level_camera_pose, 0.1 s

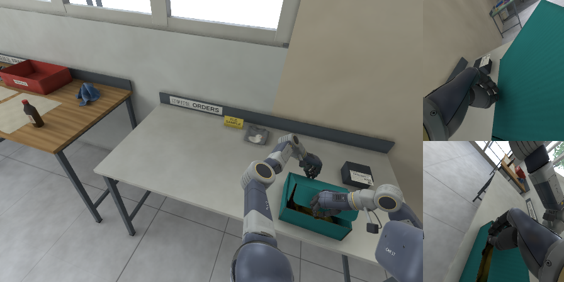R 436 739 436, -6 99 13, -91 -11 39, 3, tips 15 38 124, 21 56 126, 4 56 126, -12 57 122, -27 58 109. L 501 786 663, 18 98 -8, -98 17 -4, 1, tips 14 -40 124, 21 -56 126, 4 -56 125, -13 -56 122, -27 -59 109. Base. Camera 923, 2 66 75, 100 -4 0
R609685359494599513409489539003t500500500i500500500m500500500r500500500l500500500 L625697416518598492402517496001t500500500i500500500m500500500r500500500l500500500 B500500500

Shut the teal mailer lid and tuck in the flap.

R609686360494599513408490539003r500501500l499500500 L625698415517598491402517497008t502506501m500500499
